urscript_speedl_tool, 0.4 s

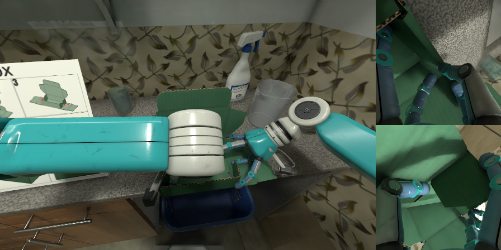R 118 357 215, -70 71 -9, -70 -71 -8, 83, tips 0 -24 118, 71 0 121, 0 73 124, -65 0 123. L -63 309 206, -33 81 48, -89 -10 -45, 9, tips 0 9 123, 78 0 121, 0 -13 123, -38 0 123. Base. Head 0 45. Camera 383, 0 71 71, 100 0 0

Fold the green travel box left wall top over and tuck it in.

speedl(in_tool([0.000, 0.000, 0.000, 0.00, 0.00, 0.00]), a=5) # right
rq_move(71) # right
set_thumb([0.000, 0.000, 0.000]) # right
set_index([0.000, 0.000, 0.000]) # right
set_middle([0.000, 0.000, 0.000]) # right
set_ring([-0.012, 0.000, -0.005]) # right
speedl(in_tool([0.000, 0.000, 0.000, 0.00, 0.00, 0.00]), a=5) # left
rq_move(230) # left
set_thumb([0.000, 0.004, -0.003]) # left
set_index([0.000, 0.000, 0.002]) # left
set_middle([0.000, 0.000, 0.000]) # left
set_ring([-0.004, 0.000, -0.002]) # left
set_base([0.000, 0.000, 0.000])
set_head([0.00, 0.00])
